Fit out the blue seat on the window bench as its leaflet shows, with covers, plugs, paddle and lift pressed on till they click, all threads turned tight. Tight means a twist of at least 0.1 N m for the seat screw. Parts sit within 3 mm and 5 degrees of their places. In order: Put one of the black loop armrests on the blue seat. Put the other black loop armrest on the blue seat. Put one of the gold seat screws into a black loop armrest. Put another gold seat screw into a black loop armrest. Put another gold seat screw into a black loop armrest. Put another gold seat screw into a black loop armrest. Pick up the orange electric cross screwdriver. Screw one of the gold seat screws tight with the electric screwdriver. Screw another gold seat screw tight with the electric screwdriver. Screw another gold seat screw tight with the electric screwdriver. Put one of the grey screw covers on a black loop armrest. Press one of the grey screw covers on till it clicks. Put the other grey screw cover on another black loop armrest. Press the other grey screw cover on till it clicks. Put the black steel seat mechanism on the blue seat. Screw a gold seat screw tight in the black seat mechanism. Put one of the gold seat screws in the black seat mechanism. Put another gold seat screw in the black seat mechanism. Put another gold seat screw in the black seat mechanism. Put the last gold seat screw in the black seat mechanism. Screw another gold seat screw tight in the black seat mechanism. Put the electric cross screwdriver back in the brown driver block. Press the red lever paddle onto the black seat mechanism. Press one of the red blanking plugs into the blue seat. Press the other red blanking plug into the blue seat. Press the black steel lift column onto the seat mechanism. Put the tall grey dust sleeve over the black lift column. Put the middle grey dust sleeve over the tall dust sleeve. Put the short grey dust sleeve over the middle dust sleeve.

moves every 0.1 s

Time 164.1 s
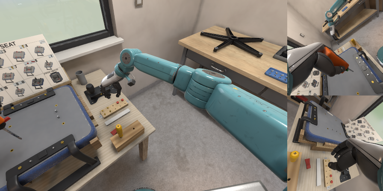C548 R458610353500600500400500501026t515526624i524567626m506567625e537558311 L386569301502600498430500429034t525479624i522428626m505431625e359536215

L522483532500518500500
L530495519501517500500
L537507505501517500500
L538518492500518500500
L535524486500517500500
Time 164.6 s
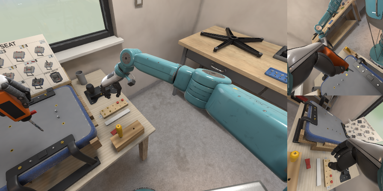C548 R458610353500600500400500501026t515526624i524567626m506567625e537558311 L403572306501600497410500456034t525479624i522428626m505431625e359534232

L531528485500515499500
L525528487500513499500
L514523492500508500500
L505515497500503500500
L501507499
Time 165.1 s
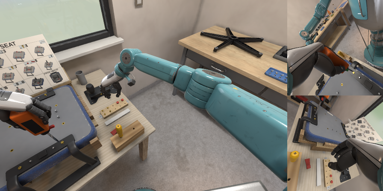C548 R458610353500600500400500501026t515526624i524567626m506567625e537558311 L411584301501600497405500470034t525479624i522428626m505431625e359536233

L500502500
hold
hold
L500500500
L500505501
L500511503
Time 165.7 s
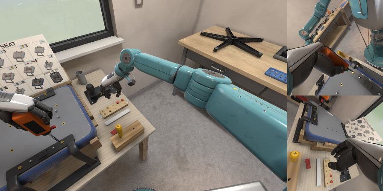C548 R458610353500600500400500501026t515526624i524567626m506567625e537558311 L411586302501600497405500470034t525479624i522428626m505431625e359536233

L499514504
L499514504
L500513502499500500500
L499515500499500500500
L498513499t495458483i499524492m500517492
